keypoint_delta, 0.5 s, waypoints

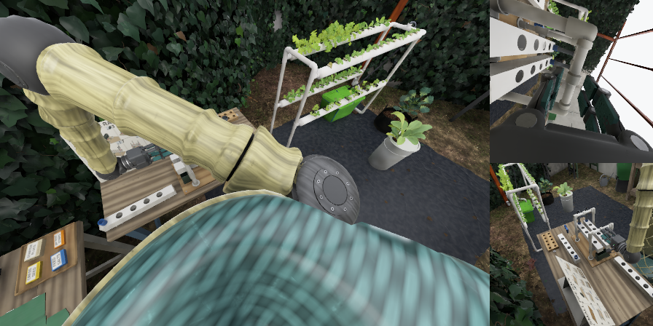R -355 579 477, 84 4 54, 3 -100 2, 38. Base. Camera 852, 1 83 56, 100 -1 0

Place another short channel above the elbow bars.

R488482422403605525434583577 B500500500
